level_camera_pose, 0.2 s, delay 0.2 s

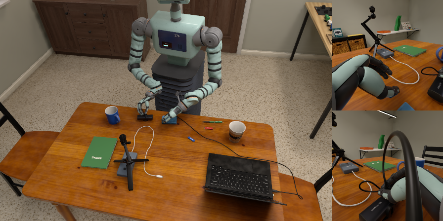R -184 1095 1115, 6 64 -76, -93 -24 -28, 2, tips 18 34 103, 17 46 105, 4 50 106. L -51 1069 1042, -68 72 16, 38 16 91, 29, tips 13 -18 104, 18 -59 105, 3 -60 105. Base. Camera 1151, -3 69 72, 100 4 0
R454774529506564424407476472002t500500500i500500500m500500500 L487767510432572516538516591029t500500500i500500500m500500500 B500500500

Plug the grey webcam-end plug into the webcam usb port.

R454773528506565424407476472000t498515494i499488495m500491496
